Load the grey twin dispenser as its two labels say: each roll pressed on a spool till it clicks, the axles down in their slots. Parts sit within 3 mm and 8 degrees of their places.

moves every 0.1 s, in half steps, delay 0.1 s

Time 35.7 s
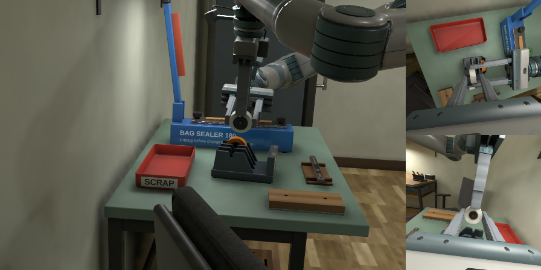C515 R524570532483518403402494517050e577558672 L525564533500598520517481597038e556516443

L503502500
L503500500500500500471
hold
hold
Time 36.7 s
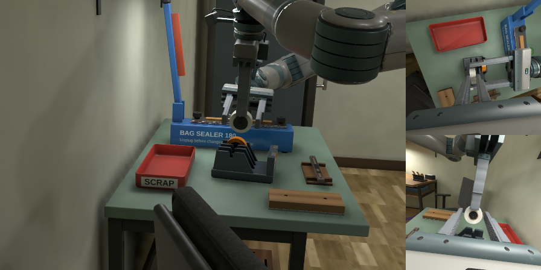C515 R525570532483518403402494517065e577558672 L525565533500598520517481597017e556516443

hold
R503496503
R506494517
R509490535 L500498500
R512486555 L496498502494500500500
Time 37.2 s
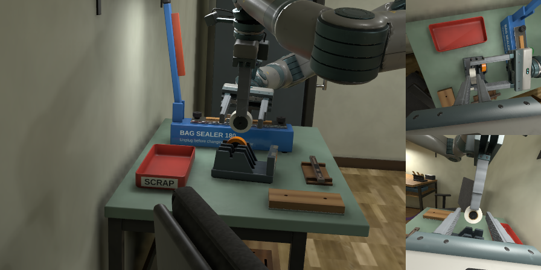C515 R525569533483518403402494517076e577558673 L525565533500598520517481597017e556516443

R514480570 L490500505487500502500
R518470578 L485514508479502502500
R518462581 L481528509470504503500
R516460569 L485534508472506504500
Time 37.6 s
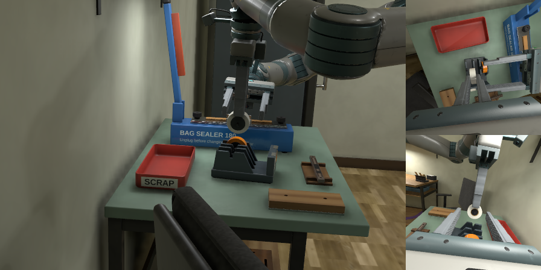C515 R527566544482519403402494517076e583557680 L523566534500599513518487598017e554515446

R514464550 L489530503476504502500
R507474528 L496518499
hold
hold
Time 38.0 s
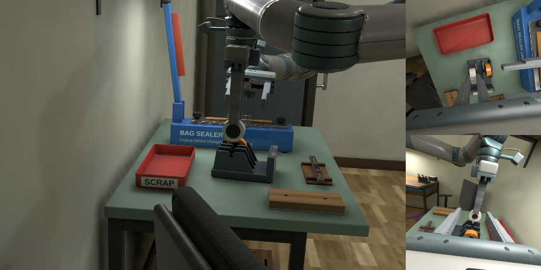C515 R528562552483518403402494517076e588554687 L521570535499600501520499598017e550514454

hold
hold
L503502500
L503514500
L504528501
